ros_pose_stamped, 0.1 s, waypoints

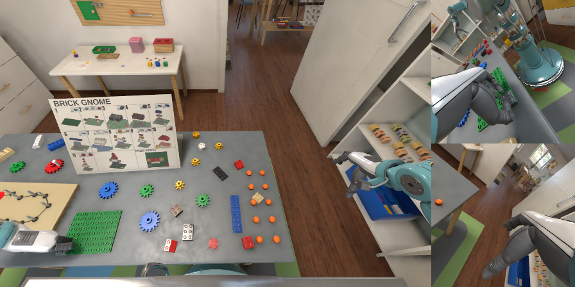R 390 -401 146, 0 0 -100, 99 -15 0, 96, tips 15 -12 123, 21 106 124, 4 106 125. L 213 472 19, 1 0 -100, -8 100 0, 13, tips 17 -26 106, 17 -65 108, 6 -43 74. Base. Head 0 52. Camera 138 0 632, 62 0 -78, 0 -100 0
right_pose: {position: {x: 0.3896, y: -0.4007, z: 0.1456}, orientation: {x: 0.757, y: 0.654, z: 0.000, w: 0.001}}
right_gripper: {position: 0.0960}
right_thumb: {thumb_x: 0.0150, thumb_y: -0.0120, thumb_z: 0.1231}
right_index: {index_x: 0.0212, index_y: 0.1057, index_z: 0.1242}
right_middle: {middle_x: 0.0040, middle_y: 0.1063, middle_z: 0.1253}
left_pose: {position: {x: 0.2132, y: 0.4716, z: 0.0188}, orientation: {x: -0.040, y: 0.999, z: -0.002, w: 0.002}}
left_gripper: {position: 0.0131}
left_thumb: {thumb_x: 0.0172, thumb_y: -0.0261, thumb_z: 0.1064}
left_index: {index_x: 0.0174, index_y: -0.0653, index_z: 0.1077}
left_middle: {middle_x: 0.0064, middle_y: -0.0432, middle_z: 0.0740}
base: {forward: 0.0000, left: 0.0000, turn_left: 0.000}
head: {pan: 0.000, tilt: 0.901}

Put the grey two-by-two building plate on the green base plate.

right_index: {index_x: 0.0212, index_y: 0.1056, index_z: 0.1243}
left_pose: {position: {x: 0.2135, y: 0.4710, z: 0.0179}, orientation: {x: -0.040, y: 0.999, z: 0.002, w: 0.002}}
left_gripper: {position: 0.0043}
left_thumb: {thumb_x: 0.0172, thumb_y: -0.0315, thumb_z: 0.1064}
left_index: {index_x: 0.0178, index_y: -0.0572, index_z: 0.1077}
left_middle: {middle_x: 0.0064, middle_y: -0.0436, middle_z: 0.0739}
base: {forward: -0.0003, left: 0.0001, turn_left: 0.000}
head: {pan: -0.006, tilt: 0.903}
